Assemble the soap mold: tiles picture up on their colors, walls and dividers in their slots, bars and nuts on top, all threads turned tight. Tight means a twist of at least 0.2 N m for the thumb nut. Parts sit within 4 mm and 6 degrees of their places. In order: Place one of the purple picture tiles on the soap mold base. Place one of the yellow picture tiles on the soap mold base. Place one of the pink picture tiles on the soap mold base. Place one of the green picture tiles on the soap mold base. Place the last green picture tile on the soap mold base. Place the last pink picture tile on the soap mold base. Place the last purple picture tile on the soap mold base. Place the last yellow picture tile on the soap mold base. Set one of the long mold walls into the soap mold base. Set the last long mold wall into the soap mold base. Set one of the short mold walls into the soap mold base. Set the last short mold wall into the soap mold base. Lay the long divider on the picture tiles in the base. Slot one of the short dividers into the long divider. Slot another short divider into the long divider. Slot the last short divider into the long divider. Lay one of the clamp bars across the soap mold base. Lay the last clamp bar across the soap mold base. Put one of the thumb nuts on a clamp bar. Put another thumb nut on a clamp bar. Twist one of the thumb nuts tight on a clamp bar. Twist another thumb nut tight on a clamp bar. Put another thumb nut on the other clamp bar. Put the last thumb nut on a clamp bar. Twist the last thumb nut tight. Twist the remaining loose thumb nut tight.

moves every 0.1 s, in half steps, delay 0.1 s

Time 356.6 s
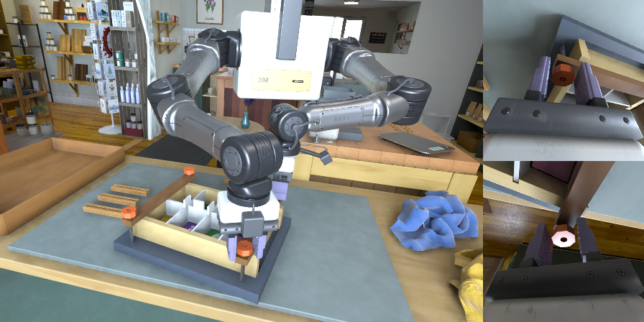C523 R507588351500600500593500537036e462536419 L529588406500600500500500400036e606533432

R500500500500396500500 L500500500501396501500
R500498500500396500500 L500500500500398500500
R500498500500398500500 L500500500500398500500
R500500500500398500500 L499500501500396500500e499514504
R500502500500398500500 L500500500500396500500
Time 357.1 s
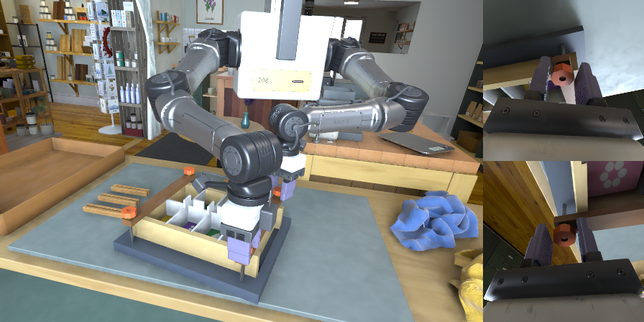C523 R507588351500600500520500598036e461534419 L529588406500600500583500444036e606537433

R500500500500396500500 L500500500500398500500
R500500500500396500500 L500502500500398500500
R500500500500396500500 L500500500500396500500e497518506
R500500500501398501500 L500500500500396500500
R500500500501398501500 L500500500500398500500
